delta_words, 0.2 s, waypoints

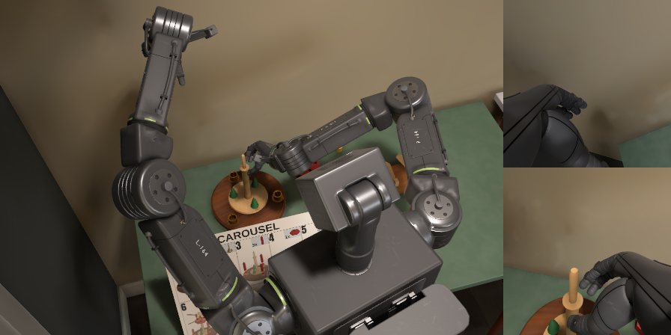R -83 1252 926, -55 83 -6, -9 1 100, 33, tips 12 16 105, 20 62 105, 5 62 105, -8 34 55, -18 33 50. L -221 852 896, 0 100 0, 48 0 -88, 81, tips 13 10 103, 18 -89 104, 3 -90 105, -11 -90 102, -24 -88 86. Base. Camera 1439, -5 80 59, 100 6 0

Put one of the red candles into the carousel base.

R right 22 up 44 away 2 tipaway 0 close 1t500500500i500500500m500500500r500500500l500500500 L right 0 B500500500
